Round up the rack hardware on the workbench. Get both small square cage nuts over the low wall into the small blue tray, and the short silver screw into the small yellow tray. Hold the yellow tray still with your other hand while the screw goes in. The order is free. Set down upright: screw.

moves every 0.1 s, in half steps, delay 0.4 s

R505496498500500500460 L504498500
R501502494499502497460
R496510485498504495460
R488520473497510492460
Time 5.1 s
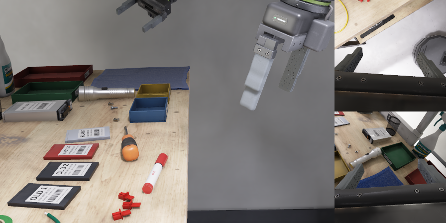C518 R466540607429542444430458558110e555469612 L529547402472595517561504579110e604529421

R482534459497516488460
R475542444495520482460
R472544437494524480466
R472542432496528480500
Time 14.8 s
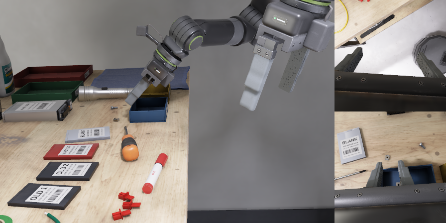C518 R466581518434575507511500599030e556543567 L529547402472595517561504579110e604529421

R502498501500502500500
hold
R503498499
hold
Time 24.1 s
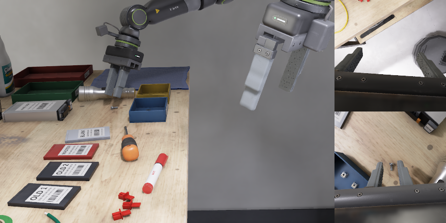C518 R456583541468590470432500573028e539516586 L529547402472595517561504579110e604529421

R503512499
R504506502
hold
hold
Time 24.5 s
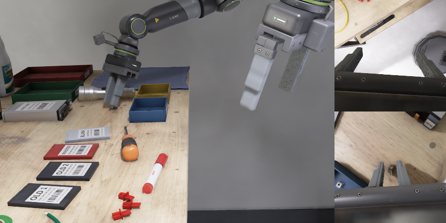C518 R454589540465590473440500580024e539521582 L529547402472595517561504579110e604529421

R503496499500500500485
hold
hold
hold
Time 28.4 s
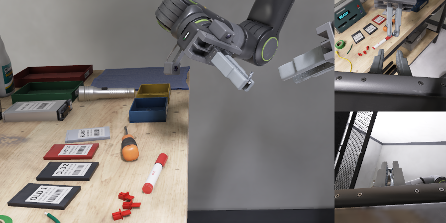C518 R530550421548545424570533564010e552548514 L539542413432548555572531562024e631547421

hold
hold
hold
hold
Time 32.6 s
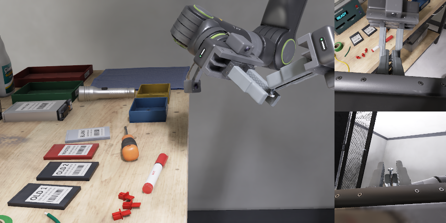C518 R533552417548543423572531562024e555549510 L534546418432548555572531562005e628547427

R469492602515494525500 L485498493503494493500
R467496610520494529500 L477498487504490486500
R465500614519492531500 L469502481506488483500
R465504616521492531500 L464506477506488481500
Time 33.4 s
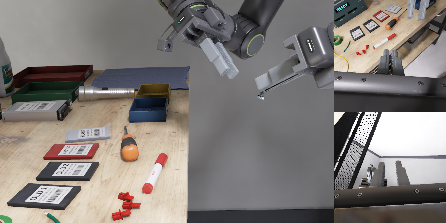C518 R520549452536567436559537572021e541542542 L528547415434553552570520568005e621542422

R464514618522494530500 L481520485503490488500
R464516618521492531500 L489512491503494493500
R464518618521492531500 L495506496
R462520617521494531500
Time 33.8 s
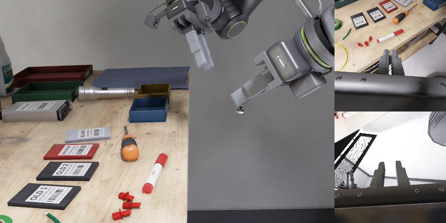C518 R512551479521584450545537581021e536530567 L518551409438562549565505576005e614536417

R463522615521494531500 L503498499500500500500
R462524617521494531500
R462526617521494531500
R464528618521494531500
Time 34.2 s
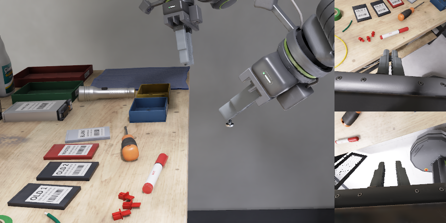C518 R502556508500594467531532590021e538509590 L515554408440564548562500578005e612534416

R463528619521492531500
R462530617521492531500
R462532617520494533500
R463534615520494533500
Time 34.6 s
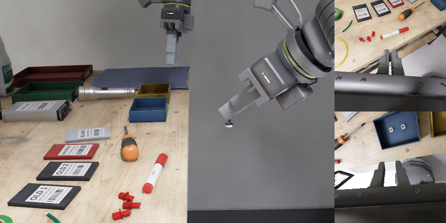C518 R494562534478596482520523595021e542486603 L515554408440564548562500578005e612534416

R465534609521494531500 L504498502
R469532600518496528500
R476526581514498522500
R486518555510498516500
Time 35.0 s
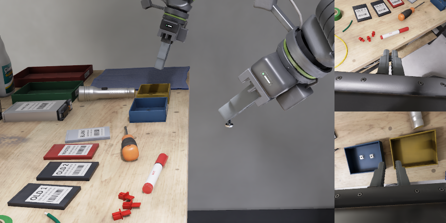C518 R485570560457590494509511599021e548478608 L515554407440564548562500578005e612534416

R494508528507498510500
R500502509503500503500
hold
hold
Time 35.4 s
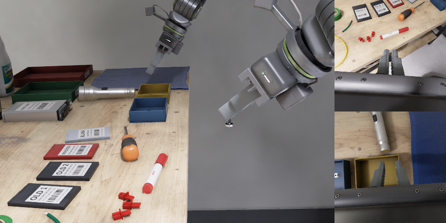C518 R479576577443582502506502600021e556485611 L515554408440564548562500578005e612534416

hold
hold
hold
R503494499
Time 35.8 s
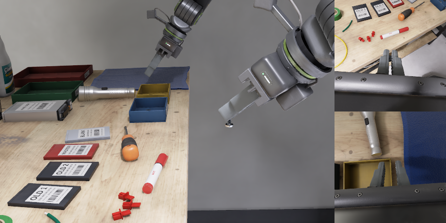C518 R479577579441581503505500600021e557486611 L515554408440564548562500578005e612534416

hold
R504496500
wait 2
R503504499
R500514500
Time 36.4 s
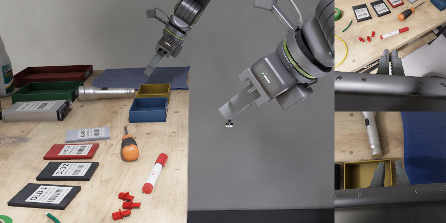C518 R479577579441581503505500600021e557485611 L515554408440564548562500578005e612534416

R498526499
R498534499
R500534500
R502528501
R503520499
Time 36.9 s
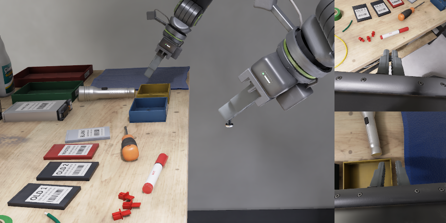C518 R478579579441581503505500600021e559491611 L515554408440564548562500578005e612534416

R503510499
hold
hold
R503498499500502500479
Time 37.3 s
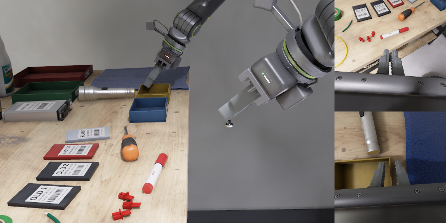C518 R478587579441581503505500600021e562501609 L515554408440564548562500578005e612534416

hold
hold
hold
hold
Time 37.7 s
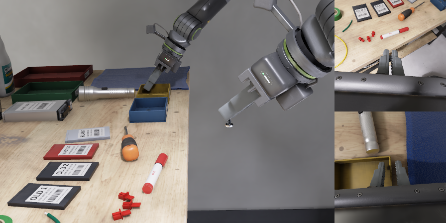C518 R478588579441581503506500600021e562502608 L515554408440564548562500578005e612534416

hold
hold
hold
R504490502
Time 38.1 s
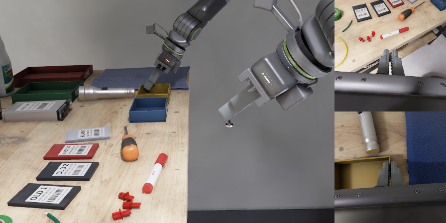C518 R477588579441581504506500600002e562502608 L515554408440564548562500578005e612534416

R504480502
R503466499
R504456495500498500500
R505452485500492500500
R505452469500486500500
R507462451500480500500
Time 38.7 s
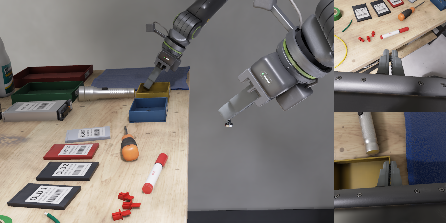C518 R477585579441581504506500600002e561497609 L515554408440564548562500578005e612534416

R509472432499474502500
R510480416499468502500
R512484407500466500500
R513486400498466499500
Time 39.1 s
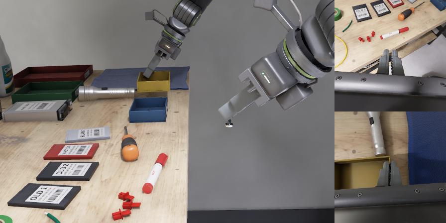C518 R478575572442581498496500600002e555486611 L515554408440564548562500578005e612534416

R512486396498466499500
R513488394500466500500
R515488395500468500500
R515490395500470500500
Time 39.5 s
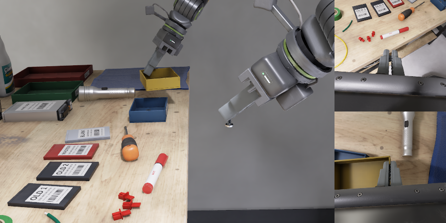C518 R479572555443581485474499597002e554491609 L515554408440564548562500578005e612534416

R513490394498470499500
R513492394498472499500
R514494397500474500500
R514494397500474500500
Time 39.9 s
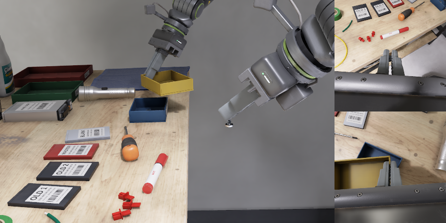C518 R482570529449581470449499586002e553508601 L515554408440564548562500578005e612534416

R514492397500476500500
R514494397500476500500
R514496397500476500500
R514496397498478499500
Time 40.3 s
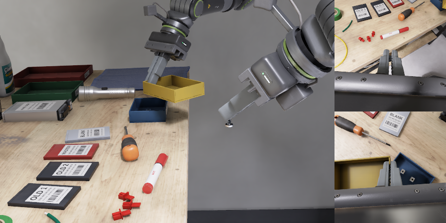C518 R483569508456581461434500575002e551527586 L515554408440564548562500578005e612534416

R514494397497478501500
R514496397500478500500
R515496395500480500500
R514496397500480500500
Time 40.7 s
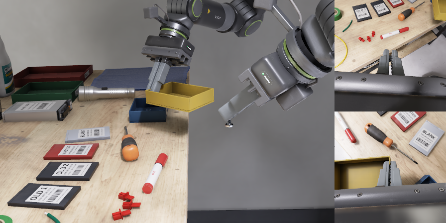C518 R486568485464581454421500562002e550541563 L515554408440564548562500578005e612534416

R514496397500480500500
R513498398500480500500
R515498399500480500500
R516496397498482499500
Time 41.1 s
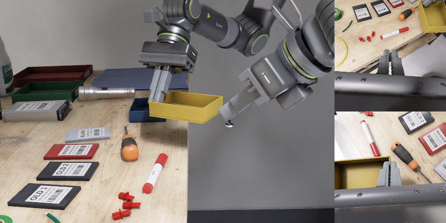C518 R488568461472581448412500548002e549548539 L515554408440564548562500578005e612534416

R513496398498482499500
R513498398499482502500
R514498401499482502500
R514498412500484500500
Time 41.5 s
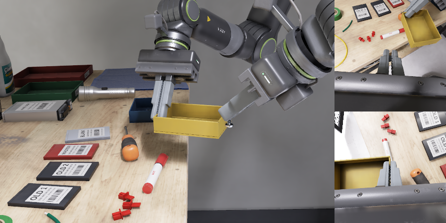C518 R490568438480581445406500534002e548547517 L515554408440564548562500578005e612534416

R512498426500488500500
R507496451500492500500
R507496470500494500500
hold
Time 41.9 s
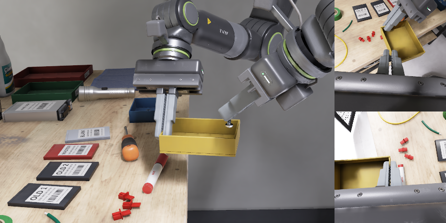C518 R492568413489581442402500519002e547541499 L515554407440564548562500578005e612534416

R503498499
hold
hold
hold
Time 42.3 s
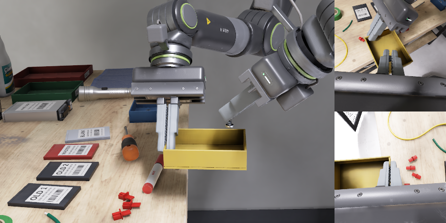C518 R493568405492581442401500514002e545537492 L515554407440564548562500578005e612534416

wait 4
L501506503
L498514505
L491528511
L487538514
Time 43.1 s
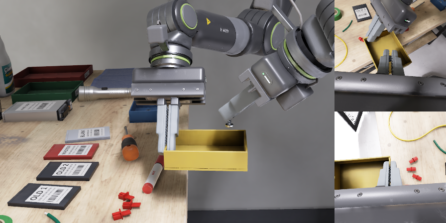C518 R493568405492581442401500514002e545537492 L515554408440564548562500578005e612534416

L488540512
L491534509
L495524506
R504498502 L501516503
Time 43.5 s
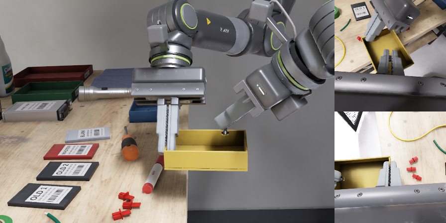C518 R493568405492581442401500514002e545537492 L513562410440564548562500578005e611534418

L504508502
L504504502500500500515
hold
hold
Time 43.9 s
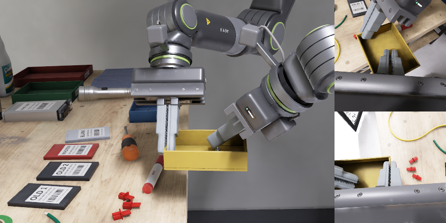C518 R493568406492581442401500514002e545537492 L511567411440564548562500578005e610534418

hold
hold
hold
hold
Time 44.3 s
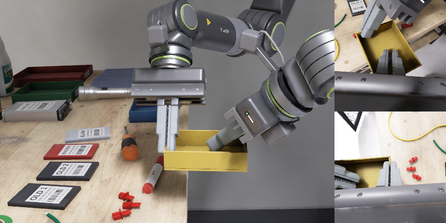C518 R493568406491581442401500514002e545537492 L511568411440564548562500578020e610534418

hold
hold
hold
L504496502
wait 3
L507492499
L511482496
L515470491
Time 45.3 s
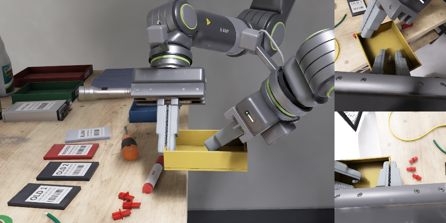C518 R493568406492581442401500514002e545537492 L511567411440564548562500578020e610534418

L520460489
L524450487
L525442483500500500540
L529434480500500500540
L532430477500500500540
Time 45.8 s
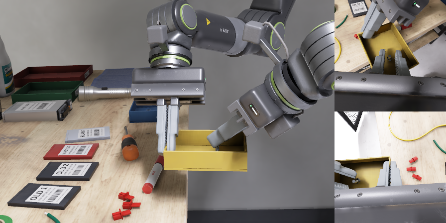C518 R493568406492581442401500514002e545537492 L514562409440564548562500578020e612535418

R502498510500502500500 L535430476500500500540
R501496522500504500500 L535434476500500500540
R497496540500506500500 L528452482500500500540
R497496556500508500500 L518470490500500500540
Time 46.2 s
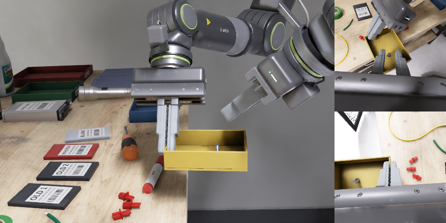C518 R493568406492581442401500514002e545537492 L520548404440564547562500579025e614535413

R494498576500512500500 L508484497500500500540
R491498593500516500500 L504494502500500500533
R490498603500518500500
R492498604500518500500
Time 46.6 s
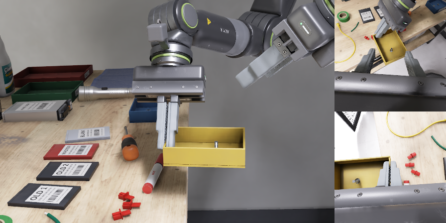C518 R492568414489581443402500519002e546541499 L525537400440564547562500579077e616533408

R491498601500518500500
R493498598500518500500
R492498600500520500500
R491498601500520500500
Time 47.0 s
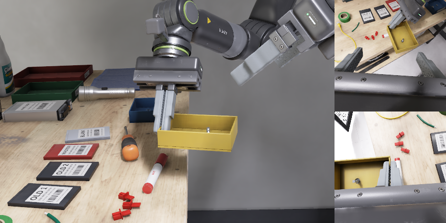C518 R490568432482581444405500530002e548547517 L525537400440564547562500579110e616533408

R490498603500520500500
R490500603500520500500
R493500602500520500500
R492498600500522500500
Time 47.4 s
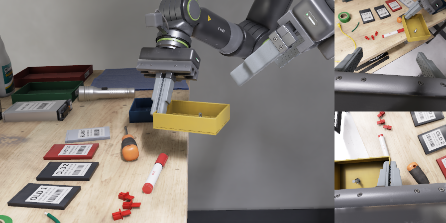C518 R488568455474581447410500544002e549548538 L525537400440564547562500579110e616533408

R492500600500522500500
R493500602500522500500
R491500606500524500500
R491500606500524500500
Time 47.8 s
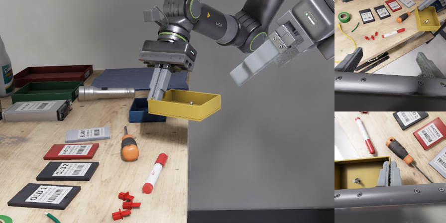C518 R486568478466581452418500557002e550542562 L525537400440564547562500579110e616533408

R491502601502524501500
R492502600502524501500
R492502600500526500500
R493502602500526500500
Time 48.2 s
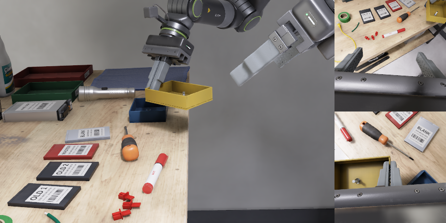C518 R484569501458581458430500571002e551528585 L525537400440564547562500579110e616533407

R492504604500528500500
R493504602502530501500
R494506600502530501500
R494506600500530500500
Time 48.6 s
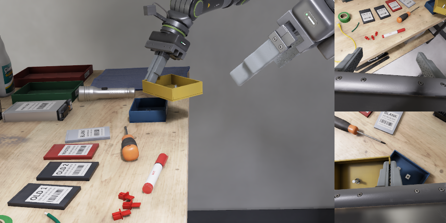C518 R482569523451581467444500583002e553509600 L525537400440564547562500579110e616533407

R494506599499532502500
R494508599499534502500
R495510597500534500500
R497512589500534500500
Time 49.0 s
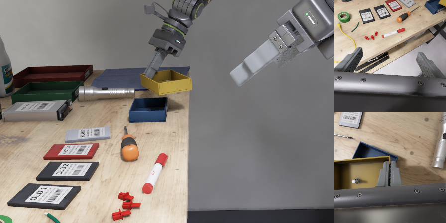C518 R480571549445581480467500594002e554493608 L525537400440564547562500579110e616533407

R498520572502530501500
R498526556502524501500
R500532538500516500500
R503536521500510500500
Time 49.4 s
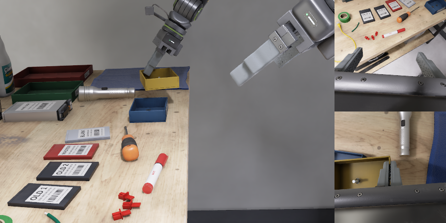C518 R478574568442581493489500599002e555486611 L525537400440564547562500579110e616533407

R505536509
R504530502
R503520499
R503512499
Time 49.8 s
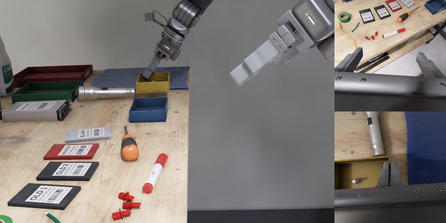C518 R477581579441581503505500600002e560494610 L525537400440564547562500579110e616533407

R504506500
R504502500500500500520
hold
hold
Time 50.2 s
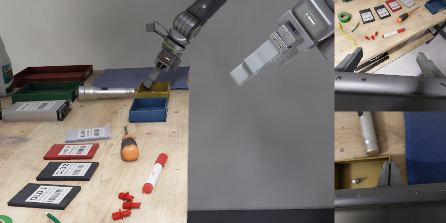C518 R477587579441581504506500600002e562502608 L525537400440564547562500579110e616533407

hold
hold
hold
hold
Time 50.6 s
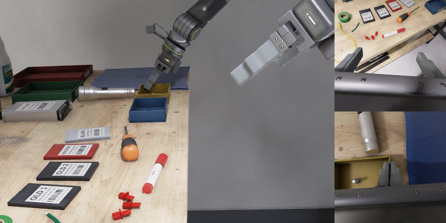C518 R477588579441581503506500600002e562502608 L525537400440564547562500579110e616533407

R503496499
hold
hold
hold
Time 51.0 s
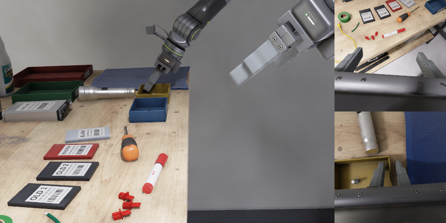C518 R477588579441581504506500600022e562503608 L525537400440564547562500579110e616533407

hold
L503498499
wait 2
L503500499
hold
L504498500
R504490500
R504478500
R504462502
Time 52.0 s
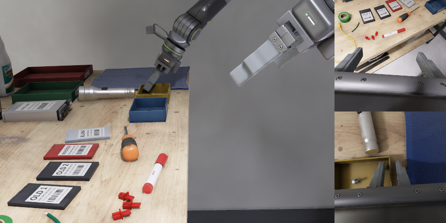C518 R477588579441581504506500600022e562503608 L525537400440564547562500579110e616533407

R504450502
R504442500
R507438499499500502540
R506440501499500502540
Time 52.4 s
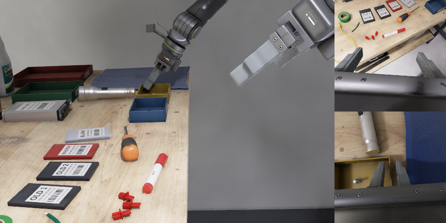C518 R477585579441581504506500600022e561497610 L525537400440564547562500579110e616533407

R504446500500500500540
R504460500500500500540
R504474500500500500540
R504486500500500500540
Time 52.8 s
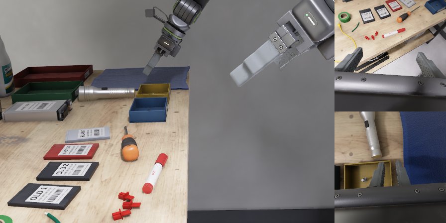C518 R478571579441581503506500600022e552476611 L525537400440564547562500579110e616533407

R504494502500500500540
R504496502500500500540
R504496502500500500540
R504494500500500500533
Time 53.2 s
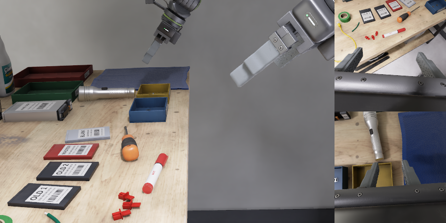C518 R478566579441581503505500600060e546464607 L525537400440564547562500579110e616533407

R504494500
hold
hold
R505496502
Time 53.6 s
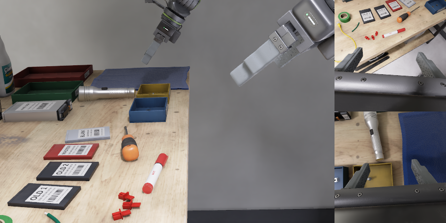C518 R478566579441581503506500600099e545464607 L525537400440564547562500579110e616533407

hold
hold
hold
hold
hold
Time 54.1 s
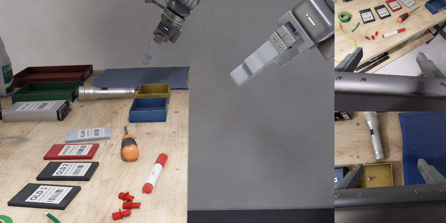C518 R478566579441581503505500600110e545464607 L525537400440564547562500579110e616533407

hold
hold
hold
hold
